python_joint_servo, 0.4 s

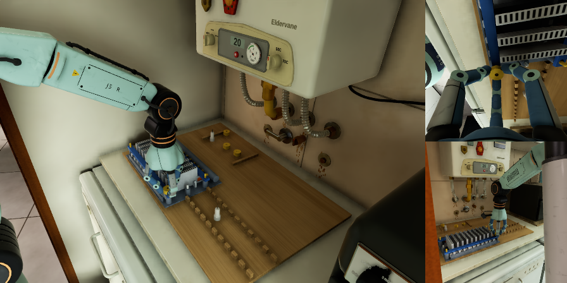R joints -2 -5 116 0 57 41, 364 17 65, 0 0 -100, 78 -63 0, 19, tips 0 -18 147, 19 8 147, -12 8 145. Torso joints 105. Base. Camera 118 -526 580, 50 69 -53, 82 -58 1
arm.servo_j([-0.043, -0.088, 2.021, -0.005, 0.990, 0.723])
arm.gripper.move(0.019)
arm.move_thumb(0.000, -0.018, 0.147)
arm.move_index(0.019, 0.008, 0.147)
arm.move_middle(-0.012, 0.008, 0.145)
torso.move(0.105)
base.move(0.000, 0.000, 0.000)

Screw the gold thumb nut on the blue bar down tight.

arm.servo_j([-0.069, -0.079, 2.011, -0.022, 0.997, 0.755])
arm.gripper.move(0.004)
arm.move_thumb(0.001, -0.005, 0.140)
arm.move_index(-0.002, -0.001, 0.137)
arm.move_middle(-0.003, 0.000, 0.139)
base.move(0.000, 0.000, -0.001)
